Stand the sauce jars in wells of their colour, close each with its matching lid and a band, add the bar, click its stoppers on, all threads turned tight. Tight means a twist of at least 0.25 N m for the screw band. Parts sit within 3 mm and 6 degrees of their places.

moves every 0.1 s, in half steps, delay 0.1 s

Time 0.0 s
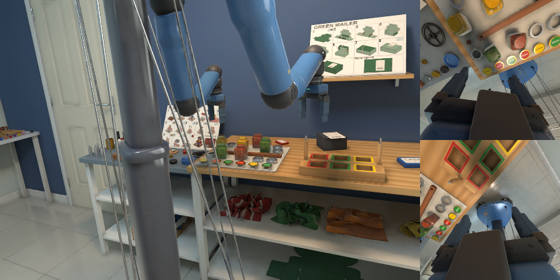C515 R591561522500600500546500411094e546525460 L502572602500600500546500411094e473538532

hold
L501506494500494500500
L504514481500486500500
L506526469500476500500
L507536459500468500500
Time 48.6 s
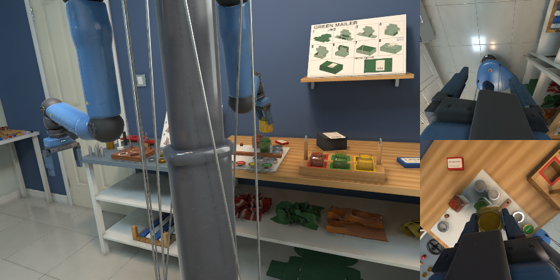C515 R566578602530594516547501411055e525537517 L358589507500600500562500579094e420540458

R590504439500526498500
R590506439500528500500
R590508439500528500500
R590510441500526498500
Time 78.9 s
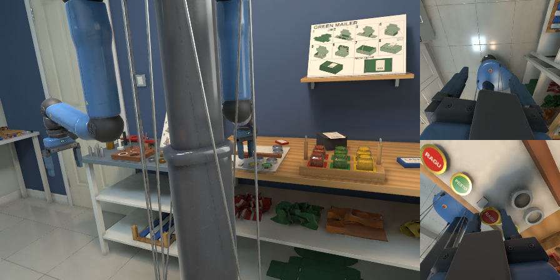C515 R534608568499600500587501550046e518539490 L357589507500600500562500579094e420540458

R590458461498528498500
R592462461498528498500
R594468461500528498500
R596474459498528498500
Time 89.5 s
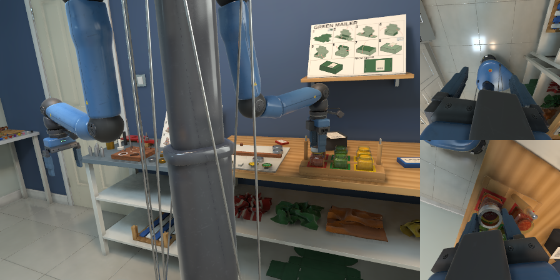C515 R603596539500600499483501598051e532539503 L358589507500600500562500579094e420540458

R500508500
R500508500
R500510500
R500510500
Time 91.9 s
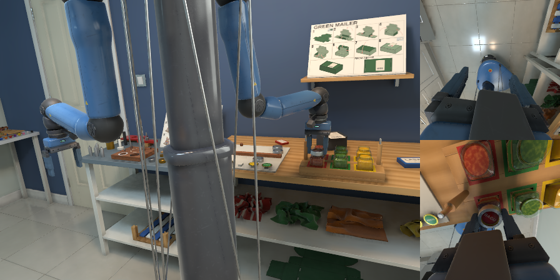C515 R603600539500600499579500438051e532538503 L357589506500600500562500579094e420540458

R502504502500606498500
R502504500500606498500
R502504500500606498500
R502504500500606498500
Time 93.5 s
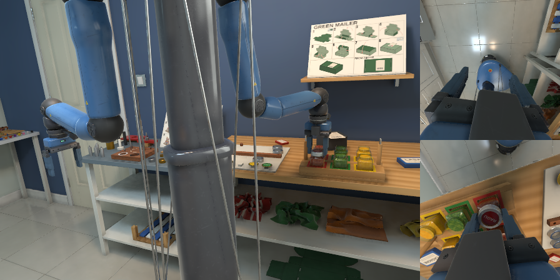C515 R603600539500600499421501561051e532539503 L357589507500600500562500579094e420540458

R500504500500538500508
hold
hold
hold
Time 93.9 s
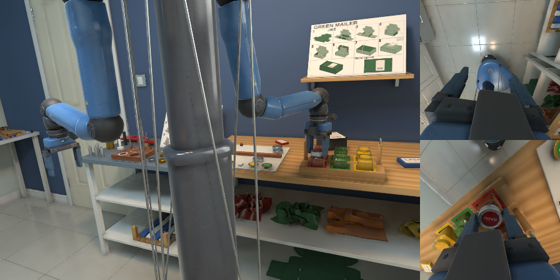C515 R603601539500600499437501578061e532539503 L357589507500600500562500579094e420540458

R500500500500500500500
R500498500500494500500
R500498500500466500500
R500498500500436500500
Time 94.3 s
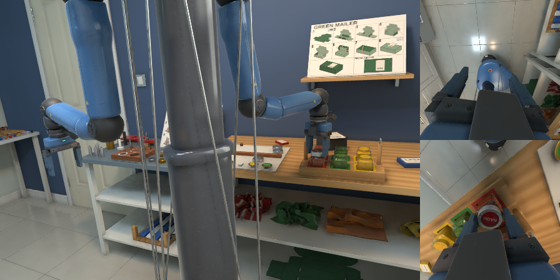C515 R603601539500600499433501574059e532539503 L358589507500600500562500579094e420540458

R500500500500418500500
R500500500500410502500
R500500500500406502500
R500500500500406500500
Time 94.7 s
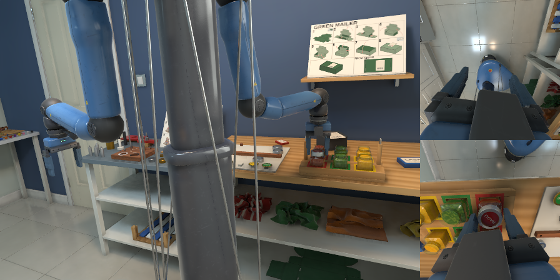C515 R603601539500600499401500510059e532538503 L358589507500600500562500579094e420540458

R500500500500406500500
R500500500500404500500
R500500498500406500500
R500500498500406500500
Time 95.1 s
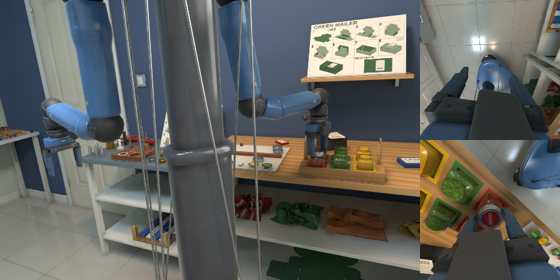C515 R603601539500600499414500449059e532539503 L358589507500600500562500579094e420540458

R500498500500404502500
R500498500500404502500
R500500500500406500500
R500500500500408500500
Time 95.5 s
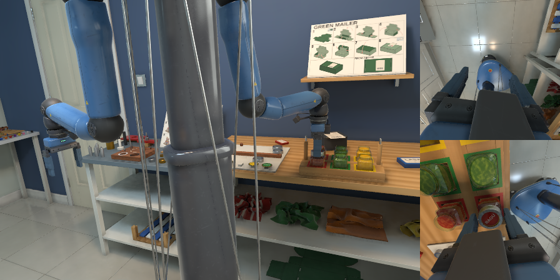C515 R603601539500600500479500402059e532539503 L358589507500600500562500579094e420540458

R500500500500412500500
R500500500500424500500
R500500500500456500500
R500500500500486500500
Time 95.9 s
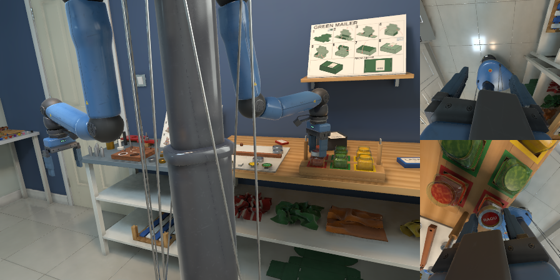C515 R603601539500600500531500405059e532539503 L358589507500600500562500579094e420540458

hold
R500500500500500500483
hold
hold
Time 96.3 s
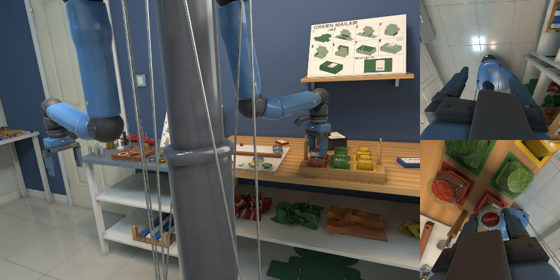C515 R603601539500600500532500405052e532539503 L358589507500600500562500579094e420540458

hold
hold
hold
R500498500500528500500
R500500500500558500500
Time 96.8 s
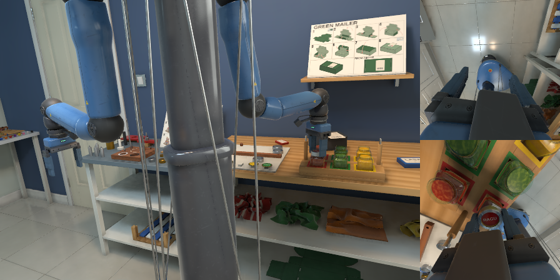C515 R603601539500600500530500404051e532539503 L358589507500600500562500579094e420540458

R500500500500580500500
R500500500500592500500
R500500502500598500500
R500500502500598500500
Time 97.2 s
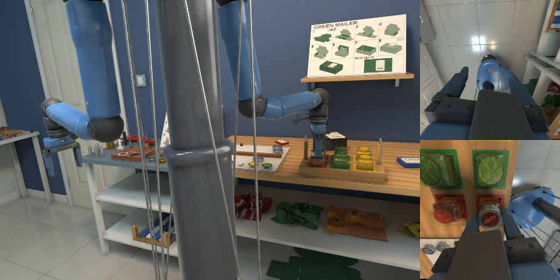C515 R603601539500600500467500406051e532539503 L357589507500600500562500579094e420540458

R500500502500598500500
R500500502500600498500
R500500502500600498500
R502500502502596498500
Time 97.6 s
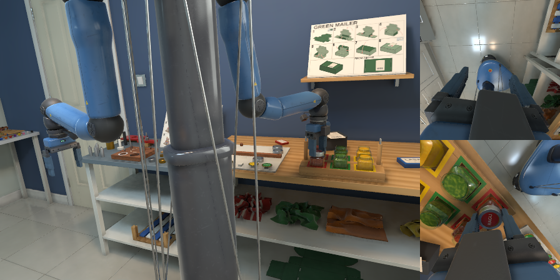C515 R603601539500600499411500455051e532538503 L358589507500600500562500579094e420540458

R502500502502576500500
R502500502500552500500
R500498502500536500500
R500498500502526498500
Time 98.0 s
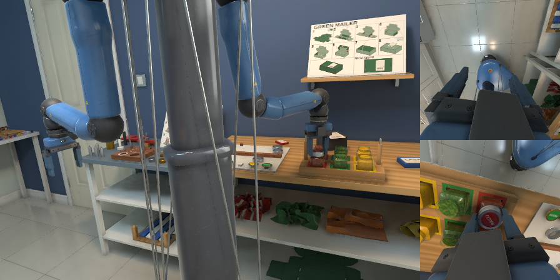C515 R603601539500600499400500508051e532538503 L358589507500600500562500579094e420540458

R500498500502522498500
R500498502500522500500
R502498502500522500500
R502498502502522500500
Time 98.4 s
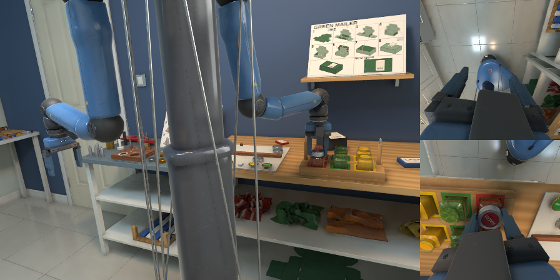C515 R603601539500600499403500525051e532538503 L357589507500600500562500579094e420540458

R502498502502522498500
R502498500500522498500
R500498500500522500500
R500498498500522500500
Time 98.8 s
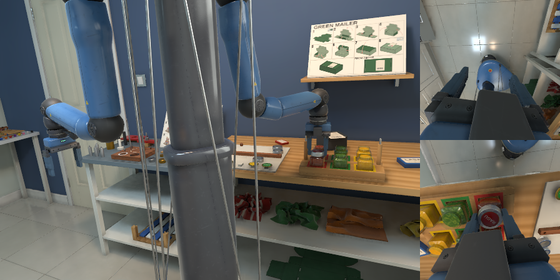C515 R603601539500600500408500539051e532539503 L358589507500600500562500579094e420540458

R500500500500496500500
hold
hold
hold
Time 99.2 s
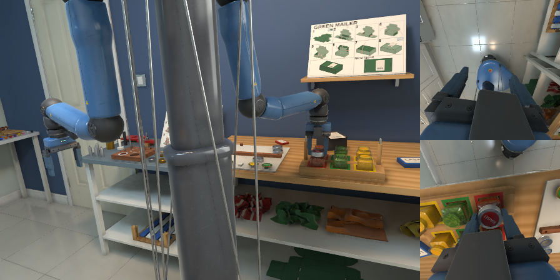C515 R603601539500600500407500538051e532538503 L358589507500600500562500579094e420540458

hold
R500498498500500500510
R500498498500500500509
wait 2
R498496500
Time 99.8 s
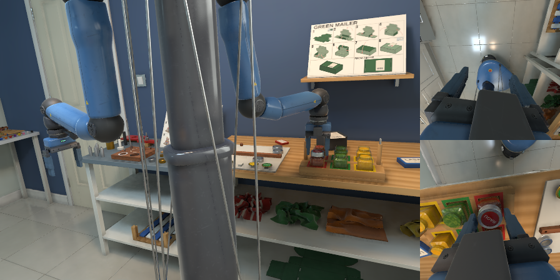C515 R603601539500600500407500538061e532539503 L358589507500600500562500579094e420540458

R496482502
R492468503500496500500
R469468512500486500500
R444474523500474500500
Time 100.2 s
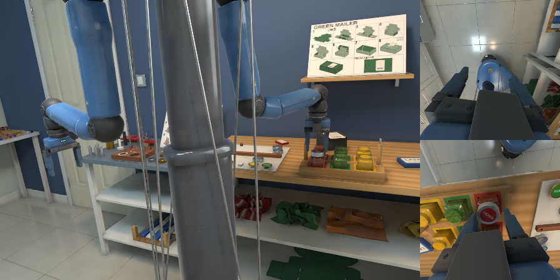C515 R600596540500600500406500533060e529539502 L358588507500600500562500579094e420540458

R423480533500466500500
R410484539500460502496
R406490539500456502500
R404494541500456500500
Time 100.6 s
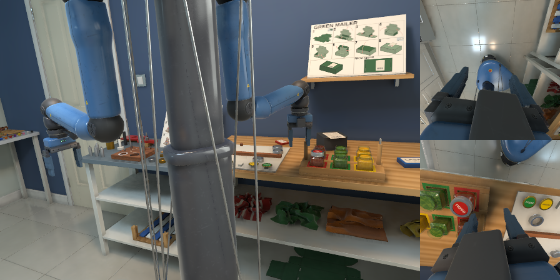C515 R584592547500600500400500508060e522540499 L357589507500600500562500579094e420540458

R404498541500458500500
R406502541500458502500
R406506541500456502500
R406510541500456502500
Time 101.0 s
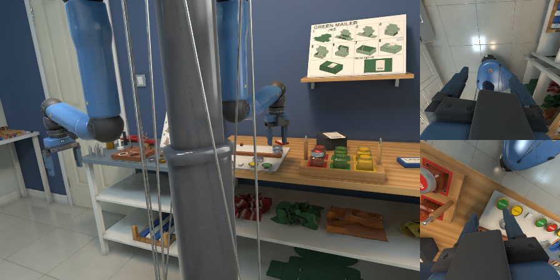C515 R560592557501600499404501471056e515539491 L358589507500600500562500579094e420540458

R406518541500456502500
R406524539500456502500
R408530539500458502500
R410534539502458502500
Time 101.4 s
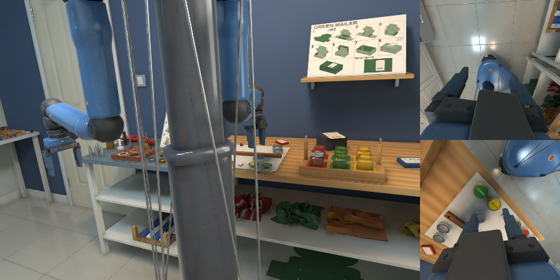C515 R539597566501600499419500441056e517539490 L358589507500600500562500579094e420540458

R410536539502456502500
R412538541500458502500
R414536540500460502500
R420534536500462502500
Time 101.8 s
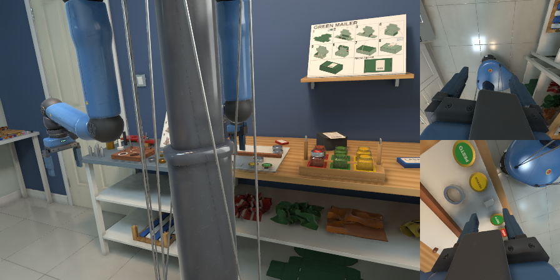C515 R522604573501600499440500420056e519540493 L358589507500600500562500579094e420540458

R437526528500470502500
R458518519500480502500
R479508511502490502500
R494502503
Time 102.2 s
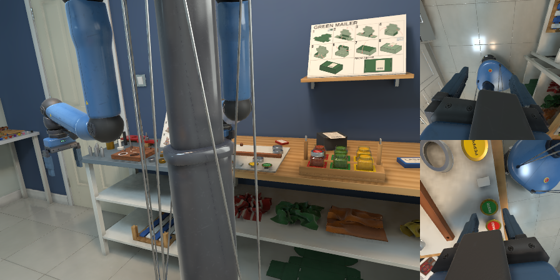C515 R510609579500600499457500410056e519540500 L357589507500600500562500579094e420540458

hold
hold
hold
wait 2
R506514497
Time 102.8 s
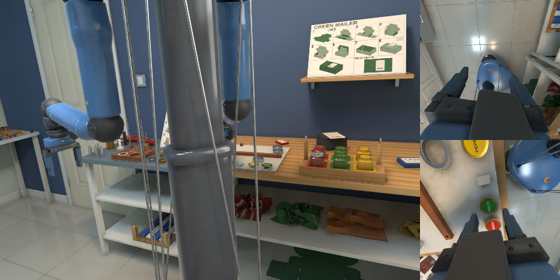C515 R509609579500600500457500410056e519540500 L358589507500600500562500579094e420540458

R512530497
R511534495
R510528497500498500500
R506516497
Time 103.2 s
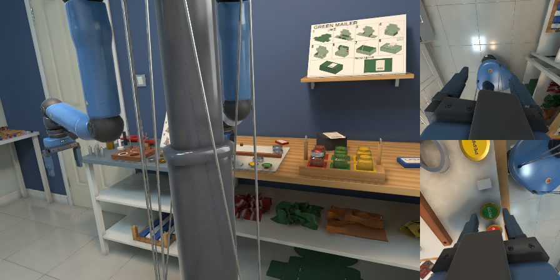C515 R511615578500600500457500410056e519540500 L358589507500600500562500579094e420540458

hold
hold
R500500500500500500486
hold
hold
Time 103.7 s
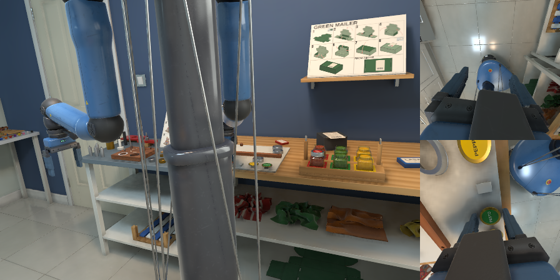C515 R512617578500600500458500409056e519540501 L358589507500600500562500579094e420540458

hold
hold
hold
hold
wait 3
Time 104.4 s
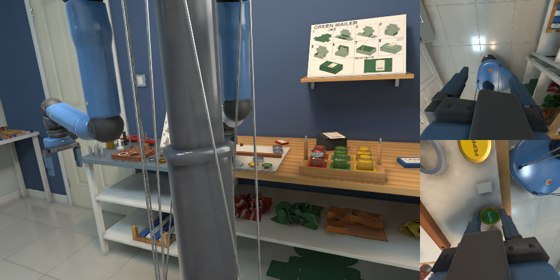C515 R512617578500600500458500409046e519540501 L358589507500600500562500579094e420540458

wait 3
R504480498
R511462495500498500500
R534456484500492500500
R559452473500488500500
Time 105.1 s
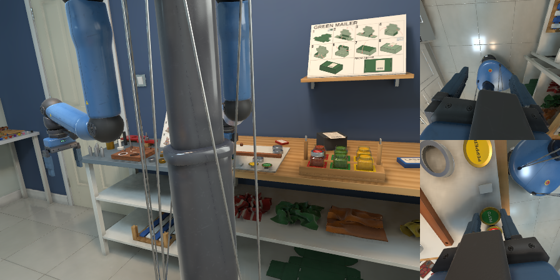C515 R514612577500600500459500409046e519540499 L357589507500600500562500579094e420540458

R574450465500486500500
R580450464500484498500
R582450464498482498500
R582450464498482498500
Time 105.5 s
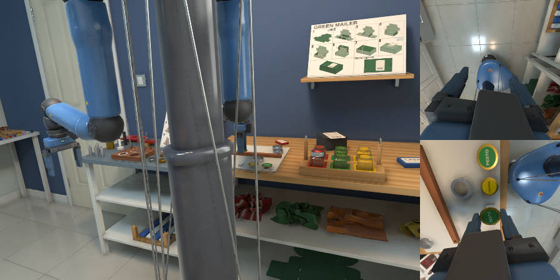C515 R531600569499600500470500405046e518539491 L358589507500600500562500579094e420540458

R581450466500482498500
R582452464500482498500
R584456462498482498500
R586460462498482498500
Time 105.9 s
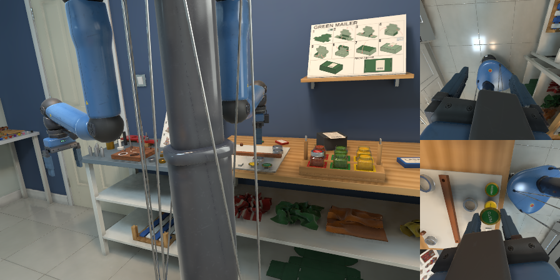C515 R551588560500600500485500401046e515539490 L357589507500600500562500579094e420540458

R590466461500482498500
R592472461500482500500
R592480463498482500500
R586486464498484498500
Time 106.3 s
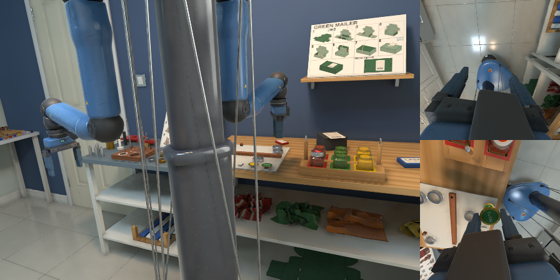C515 R568582553499600501497501400046e516539493 L357589507500600500562500579094e420540458

R571494470498488498500
R556498475498490498500
R557502475500490498500
R567504472500488498500
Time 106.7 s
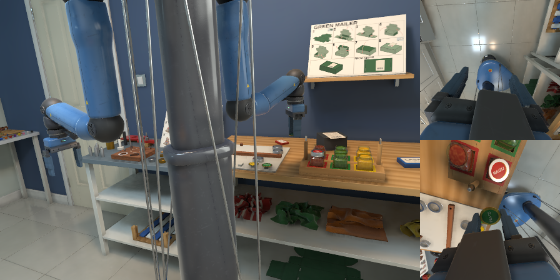C515 R585581545500600500508500400046e522540499 L358589507500600500562500579094e420540458

R579510467500484500500
R590516461500482500500
R592522459500482498500
R590528461500484498500
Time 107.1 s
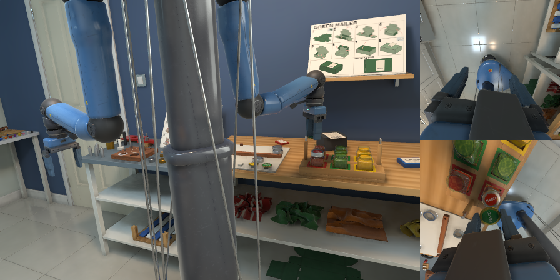C515 R604585537500600500521500402046e533538503 L358589507500600500562500579094e420540458

R584534464500484498500
R577536467500484498500
R556526475500488498500
R533516486498494498500
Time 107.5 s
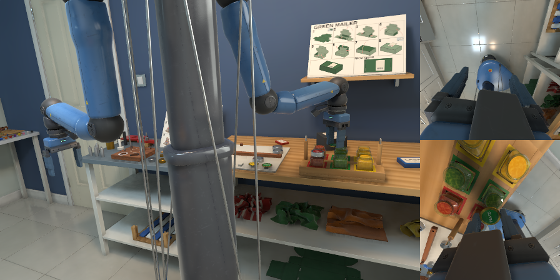C515 R620592530500600500532500405046e544536505 L358588507500600500562500579094e420540458

R517510492498496500500
R510504497500498500500
R504502500
hold
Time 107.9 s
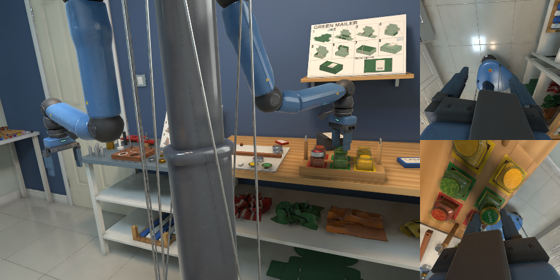C515 R623593529500600500533500406046e547535505 L357589507500600500562500579094e420540458

hold
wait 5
R500510500
R500522502
R500524504
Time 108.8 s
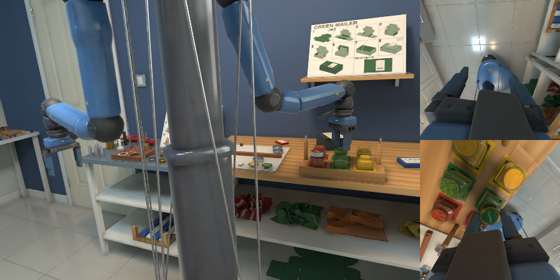C515 R623594529500600500533500406046e547535505 L358589507500600500562500579094e420540458

R500520502
R500512500
hold
hold
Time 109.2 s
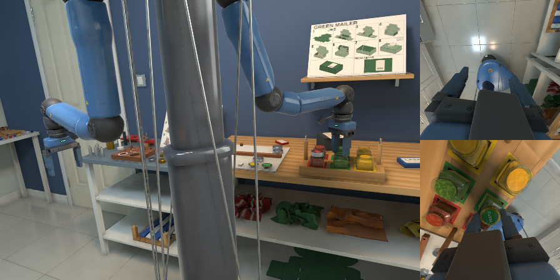C515 R623599529500600500533500406046e547535506 L358589507500600500562500579094e420540458

R500500500500500500510
R500500500500500500509
hold
hold
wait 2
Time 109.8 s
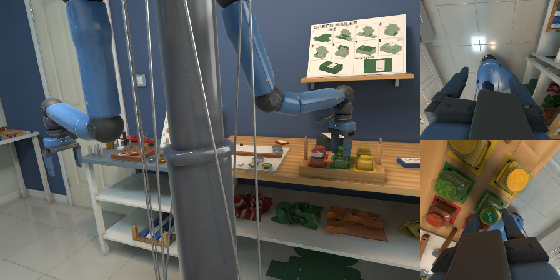C515 R623599529500600500533500406055e547535506 L358589507500600500562500579094e420540458

R498496500
R494484501500498500500
R486472504500494500506
R461472511502484500500
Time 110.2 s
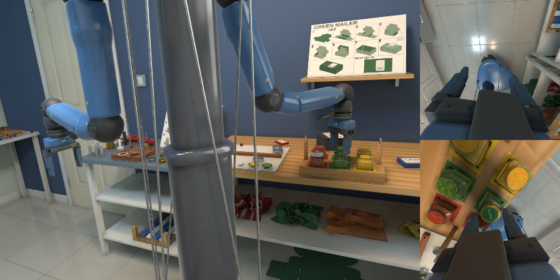C515 R622597530500600500535500406055e546535505 L358589507500600500562500579094e420540458

R436482518500474500500
R414488522500466500500
R403490528500462500500
R401490528500460500500
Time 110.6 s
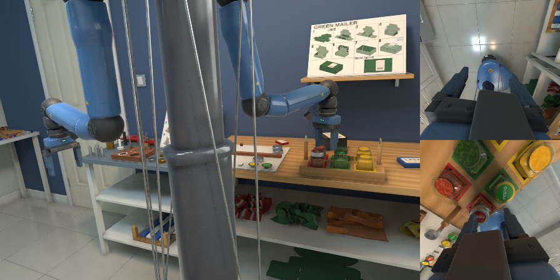C515 R606593534500600500554500416061e535538503 L358589507500600500562500579094e420540458

R403492528500460500500
R409494529500462502500
R419496528500466502500
R439498527500472502500
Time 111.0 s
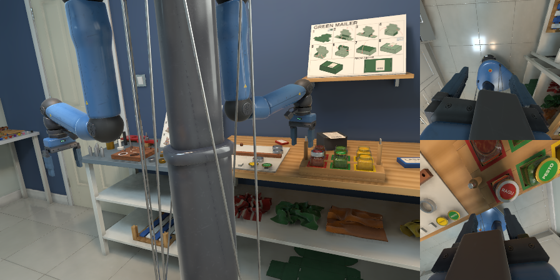C515 R585591540501600500576499435061e520540497 L357589507500600500562500579094e420540458

R453502530500478502500
R453514544502474500500
R446528559502468500500
R441536567500462502500
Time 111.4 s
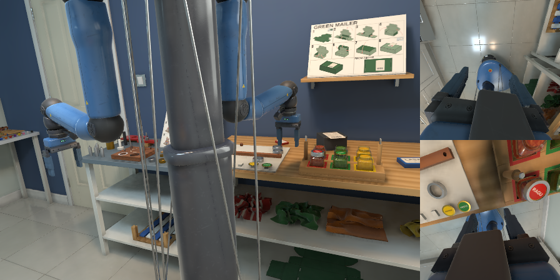C515 R573593549501600500588499453061e515539494 L358589507500600500562500579094e420540458

R440540571500460502500
R438542572500460500500
R440542573502460500500
R442540571502462502500
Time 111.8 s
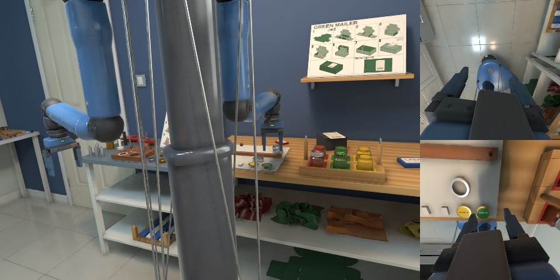C515 R560602564501600500598499482061e518540495 L358589507500600500562500579094e420540458

R445538567502464502500
R458530553502472500500
R472518536500482500500
R486508518500490500500
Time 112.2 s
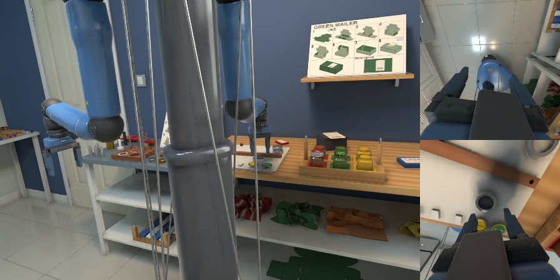C515 R548610578501600500600499507061e522539503 L358589507500600500562500579094e420540458

hold
hold
hold
hold
